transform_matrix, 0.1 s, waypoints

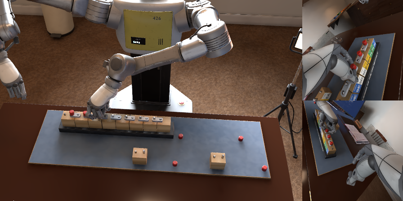R 559 -450 181, 0 0 -100, 76 65 0, 16, tips 16 28 123, 17 74 124, 6 47 80, -11 43 71. L 564 -158 89, 4 -3 -100, -76 64 -5, 11, tips 17 -32 121, 19 -69 123, 7 -49 67, -11 -47 60. Base. Camera 1442 102 1116, -69 -5 -72, -7 100 1
right matrix: -0.646 0.763 0.000 0.559 0.763 0.646 0.003 -0.450 0.002 0.001 -1.000 0.181; gripper: 0.016; thumb: 0.016 0.028 0.123; index: 0.017 0.074 0.124; middle: 0.006 0.047 0.080; ring: -0.011 0.043 0.071
left matrix: -0.644 -0.764 0.036 0.564 -0.765 0.643 -0.033 -0.158 0.002 -0.049 -0.999 0.089; gripper: 0.011; thumb: 0.017 -0.032 0.121; index: 0.019 -0.069 0.123; middle: 0.007 -0.049 0.067; ring: -0.011 -0.047 0.060
base: 0.000 0.000 0.000

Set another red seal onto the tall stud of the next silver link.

right matrix: -0.646 0.763 0.000 0.559 0.763 0.646 0.003 -0.449 0.002 0.002 -1.000 0.181; gripper: 0.017; thumb: 0.016 0.028 0.122; index: 0.017 0.073 0.123; middle: 0.006 0.047 0.079; ring: -0.010 0.043 0.071
left matrix: -0.648 -0.761 0.041 0.565 -0.762 0.647 -0.035 -0.153 0.000 -0.054 -0.999 0.105; gripper: 0.013; thumb: 0.017 -0.030 0.121; index: 0.018 -0.072 0.124; middle: 0.007 -0.047 0.075; ring: -0.011 -0.044 0.067
